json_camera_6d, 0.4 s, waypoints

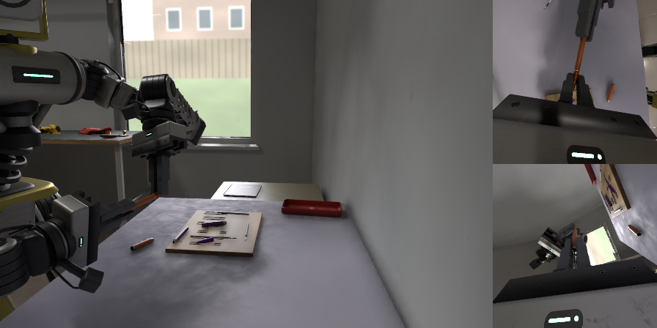R -209 79 631, 50 -25 83, -21 89 40, 8. L -168 49 702, 7 97 -24, -81 19 56, 9. Base. Camera 334, 0 -98 -19
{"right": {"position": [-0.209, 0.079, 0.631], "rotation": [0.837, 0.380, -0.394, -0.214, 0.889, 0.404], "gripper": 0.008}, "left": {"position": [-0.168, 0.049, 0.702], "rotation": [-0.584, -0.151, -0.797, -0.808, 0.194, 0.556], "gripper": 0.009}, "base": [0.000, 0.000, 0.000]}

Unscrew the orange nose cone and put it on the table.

{"right": {"position": [-0.210, 0.079, 0.629], "rotation": [0.697, -0.438, -0.568, 0.505, 0.862, -0.045], "gripper": 0.000}, "left": {"position": [-0.166, 0.048, 0.704], "rotation": [-0.583, -0.150, -0.799, -0.810, 0.194, 0.554], "gripper": 0.000}, "base": [0.000, 0.000, 0.000]}
